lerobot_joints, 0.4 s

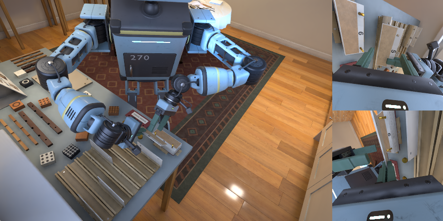R joints 111 25 -102 72 -38 79 -9, 485 -54 118, -54 55 -64, 45 -46 -77, 2. L joints 111 32 -96 120 52 -56 -37, 487 2 137, 45 -47 -76, 53 -55 65, 73. Torso joints 423. Base. Camera 993 -70 767, -69 14 -71, 12 99 8
{"right_j1.pos": 111.2, "right_j2.pos": 24.9, "right_j3.pos": -101.8, "right_j4.pos": 71.8, "right_j5.pos": -37.9, "right_j6.pos": 79.3, "right_j7.pos": -8.9, "right_grip.pos": 2, "left_j1.pos": 111.4, "left_j2.pos": 32.3, "left_j3.pos": -96.4, "left_j4.pos": 120.1, "left_j5.pos": 51.8, "left_j6.pos": -56.3, "left_j7.pos": -36.6, "left_grip.pos": 66, "t1.pos": 423.3, "forward.pos": 0.0, "left.pos": 0.0, "turn_left.pos": 0.0}

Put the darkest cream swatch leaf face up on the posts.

{"right_j1.pos": 111.2, "right_j2.pos": 24.9, "right_j3.pos": -101.9, "right_j4.pos": 71.8, "right_j5.pos": -37.9, "right_j6.pos": 79.4, "right_j7.pos": -8.9, "right_grip.pos": 0, "left_j1.pos": 109.9, "left_j2.pos": 29.7, "left_j3.pos": -97.0, "left_j4.pos": 117.2, "left_j5.pos": 50.0, "left_j6.pos": -56.3, "left_j7.pos": -36.1, "left_grip.pos": 66, "t1.pos": 423.3, "forward.pos": -0.1, "left.pos": 0.0, "turn_left.pos": 0.0}
